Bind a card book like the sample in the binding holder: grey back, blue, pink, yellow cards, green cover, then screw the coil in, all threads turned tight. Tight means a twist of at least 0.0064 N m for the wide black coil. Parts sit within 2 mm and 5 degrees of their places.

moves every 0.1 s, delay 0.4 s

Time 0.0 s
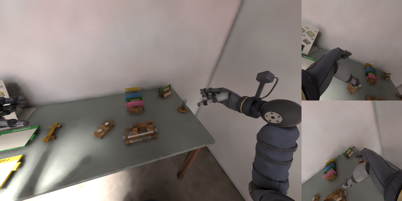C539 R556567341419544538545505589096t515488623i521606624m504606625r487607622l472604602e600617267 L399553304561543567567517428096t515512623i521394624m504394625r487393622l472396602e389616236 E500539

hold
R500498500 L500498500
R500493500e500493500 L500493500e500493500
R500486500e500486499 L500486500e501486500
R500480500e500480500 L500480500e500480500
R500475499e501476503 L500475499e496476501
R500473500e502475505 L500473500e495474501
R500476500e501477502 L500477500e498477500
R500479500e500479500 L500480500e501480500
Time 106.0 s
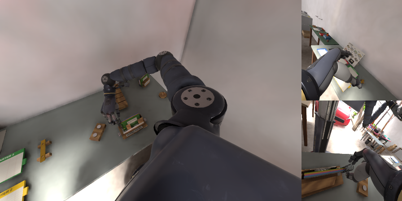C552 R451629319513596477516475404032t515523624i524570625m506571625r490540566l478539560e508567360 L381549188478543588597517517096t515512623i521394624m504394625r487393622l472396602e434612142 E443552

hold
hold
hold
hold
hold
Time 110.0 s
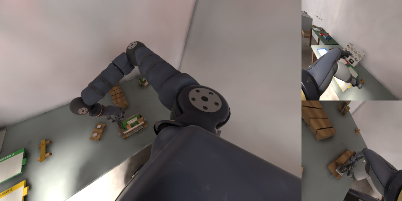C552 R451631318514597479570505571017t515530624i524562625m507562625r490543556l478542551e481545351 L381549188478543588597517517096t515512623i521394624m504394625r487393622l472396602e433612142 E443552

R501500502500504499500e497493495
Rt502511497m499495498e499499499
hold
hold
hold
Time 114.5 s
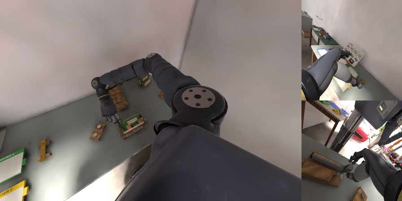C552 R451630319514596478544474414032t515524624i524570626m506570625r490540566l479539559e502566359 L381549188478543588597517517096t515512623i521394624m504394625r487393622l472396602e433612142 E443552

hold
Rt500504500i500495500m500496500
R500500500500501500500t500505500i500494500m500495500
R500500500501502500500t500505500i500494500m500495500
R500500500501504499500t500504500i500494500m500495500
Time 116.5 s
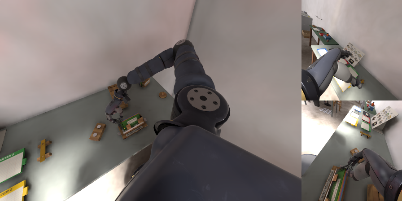C552 R451631319515597479406507468017t515530624i524562626m506563625r490540559l479539553e535553364 L381549188478543588597517516096t515512623i521394624m504394625r487393622l472396602e433612142 E443552

R499501501506538491500
R499501501506542491500
R499501500507547490500i499493498r500501499l500501500
R500501500508552489500
R500501500508554488500e442510494
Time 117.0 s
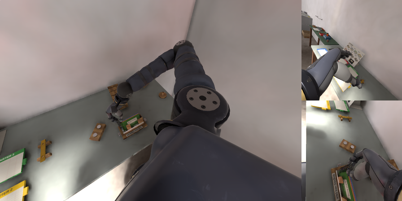C552 R451632319515596478406521527017t515530624i524562626m506563625r490541557l478541551e533555364 L381549188478543588597517517096t515512623i521394624m504394625r487393622l472396602e433612142 E443552

R499501500508555487500
R499501500508555486500e445511486
R500501499508555486500e449500485
R501501499508555486500e452481485
R500500500508553487500e458471485
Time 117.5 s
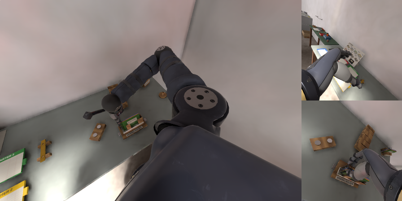C552 R451632319513597478471525592017t515530624i524562626m506563625r490542556l478542551e508561362 L381549188477543588597517517096t515512623i521394624m504394625r487393622l472396602e433612142 E443552

R500500500506541490500e470476487
R500500499503527494500e479477490
R501501498502520495500e474454483
R501500500502519495500e466437471
R500499501503520496500e469448468
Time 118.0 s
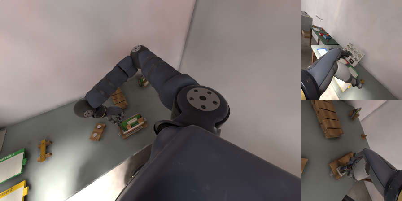C552 R451632319514597479561508579017t515530624i524562626m506563625r490542556l478542551e486554354 L381549188478543588597517517096t515512623i521394624m504394625r487393622l472396602e434612143 E443552

R499500501503517497500e479469475
R500500501501509498500
hold
hold
hold
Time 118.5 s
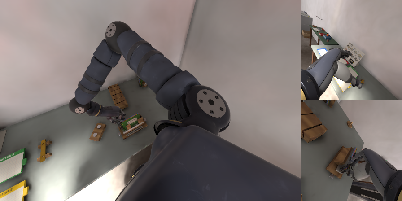C552 R451633319514597479585500553017t515530624i524562626m506563625r490542556l478542551e472531342 L381549188478543588597517517096t515512623i521394624m504394625r487393622l472396602e434612143 E443552

hold
hold
hold
hold
R500500501500499500500t500506499i499496499m500497499
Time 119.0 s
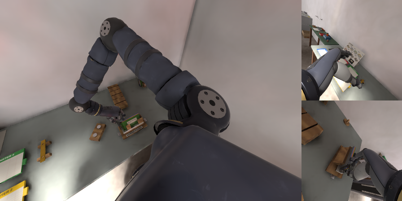C552 R451633318514597478586499551017t515530624i524562626m506563625r490542556l478542551e471530341 L381549188478543588597517517096t515512623i521394624m504394625r487393622l472396602e433612143 E443552

R500500500500498500500t500501500i500499500m500499500
R500500500500496501500t500499500i500501500m500501500
R500499500499491502500t500498500i500503500m500503500e504502504
R501500500496474506500t500497500i500504500m500504500e515511516
R502500500493456510500t500495500i500507500m500506500r500499502l500499501e528519527
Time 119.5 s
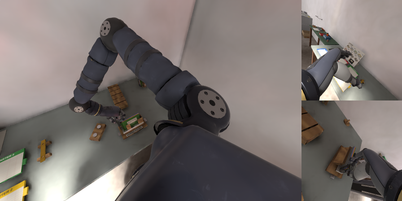C552 R451633318514597478585499552019t515529624i524562626m506563625r490542556l478542551e471530340 L381549188478543588597517516096t515512623i521394624m504394625r487393622l472396602e433612142 E443552

R501500500492447512500t500497500l501498503e537527532
R500500500492445513500t500498500r500499506l501498506e540525529
R500500500492445513500r500499504l500500504e544519526
R500500500493446513500l500500502
R500500499492446513500r500500502l500500502e554509520
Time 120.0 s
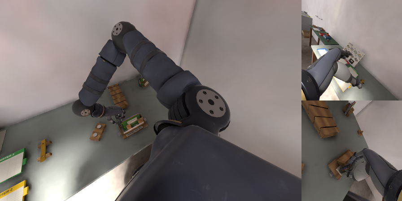C552 R451632318515596478543514589030t515524624i524569626m506570625r490541558l478541552e481537350 L381549188478543588597517516096t515512623i521394624m504394625r487393622l472396602e433612142 E443552

R500500499492445513500r500501503e565515519
R501500500492445513500r500500502e570518514
R501500501492447513500r500500502l500500501
R501501501493452511500
R500501501494458510500e529494499
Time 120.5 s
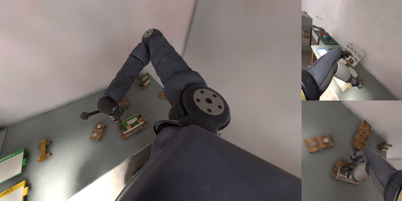C552 R451632318515596478445526579032t515524624i524571626m506570625r490541564l478540558e508545362 L381549188478543588597517516096t515512623i521394624m504394625r487393622l472396602e433612143 E443552

R499500500494463509500
R499500501494469508500l501499501
R500500501495475506500
R500500502497477505500
R499500501497477505500e502506501
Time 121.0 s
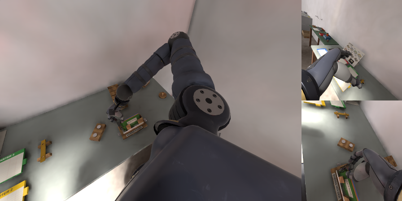C552 R451633318515597479402517507032t515524624i524571626m506570625r490541565l478540559e530545364 L381549188478543588597517516096t515512623i521394624m504394625r487393622l472396602e433612143 E443552

R499500500497476506500e508520501
R501501500496473506500e508529500 Le498499499
R501500501496470507500e502531499
R500500500495468508500e495529499
R500500500494460509500e485527499
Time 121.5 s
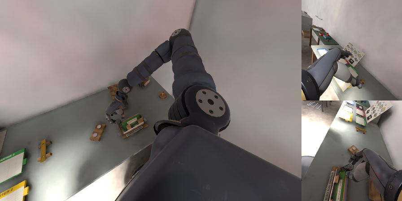C552 R451633319515597479407506463032t515524624i524571626m506570625r490541566l479539560e531546364 L381549188478543588597517517096t515512623i521394624m504394625r487393622l472396602e434612143 E443552

R500500500493451511500
R499500499492446512500
R499500499492445513500e451515494
R499500500492445513500
R500500500493446512500e450507489
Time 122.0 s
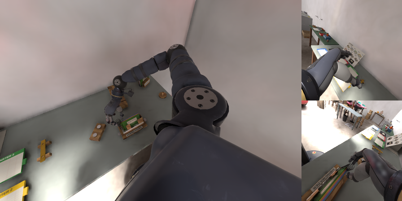C552 R451633319514597479452488413032t515524624i524571626m506570625r490541566l479539560e525561364 L381549188478543588597517517096t515512623i521394624m504394625r487393622l472396602e433612143 E443552

R500500500496463508500
R500500501499484503500
R501500501
hold
hold
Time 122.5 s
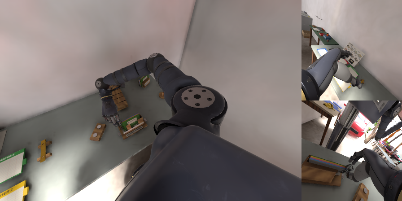C552 R451633318513597478541474413032t515524624i524571626m506570625r490541566l479539560e503566359 L381549188478543588597517517096t515512623i521394624m504394625r487393622l472396602e434612143 E443552

hold
hold
Rt500505500i500493500m500495500
R500500500500502499500
R500500500500504499500t500505500i500493499m500495500
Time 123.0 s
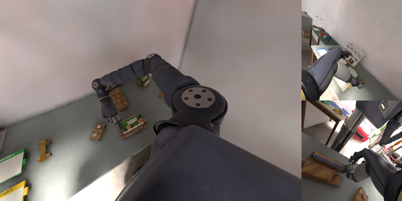C552 R451633318514597478544474414032t515524624i524571626m506570625r490541566l479539560e502566359 L381549188478543588597517516096t515512623i521394624m504394625r487393622l472396602e433612143 E443552

R499500500501509498500t500504500i499493499m500495500
R500501500504526494500t500499500i499494500m500495500
R500501500507544490500t500499500i499500500m500495500e538492510
R501501501508554488500t500505499i500499499m500499499
R502501501508556488500t501511498i500497499m500499499r500500498l500500498
